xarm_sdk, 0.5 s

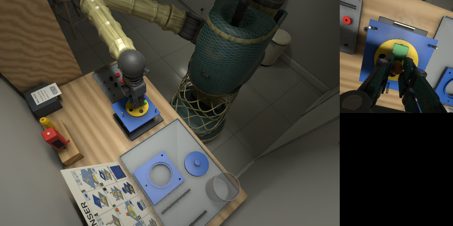R 620 -127 170, -1 0 -100, 27 96 0, 20. Camera 916 192 879, -42 -22 -88, -60 80 9
arm.set_servo_cartesian([619.8, -127.1, 169.9, -179.8, -0.3, 164.5])
arm.set_gripper_position(154)

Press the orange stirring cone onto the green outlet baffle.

arm.set_servo_cartesian([619.7, -126.6, 164.0, -179.8, -0.2, 164.6])
arm.set_gripper_position(3)
